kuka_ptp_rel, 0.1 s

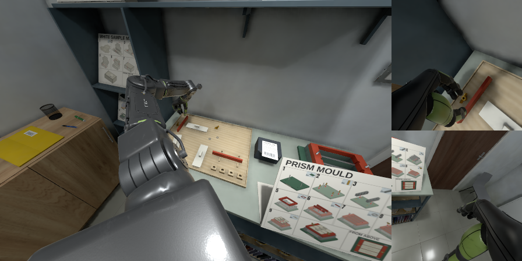R joints 128 92 -83 125 -85 97 -147, 330 -378 1211, 0 0 -100, 100 1 0, 96, tips 15 -12 123, 21 106 124, 4 106 125, -13 107 122, -28 104 102. L joints 21 93 -44 66 69 -71 97, 268 766 922, 3 -10 -99, 40 -91 11, 22, tips 15 -28 125, 24 -66 126, 6 -65 125, -10 -40 66, -21 -39 59. Torso joints 459. Base. Head 66 43. Camera 54 77 1433, 30 67 -68, 91 -41 0

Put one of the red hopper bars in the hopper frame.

L: PTP_REL {A1 1.90, A2 -3.27, A3 1.43, A4 -3.45, A5 -3.77, A6 -3.16, A7 1.08}
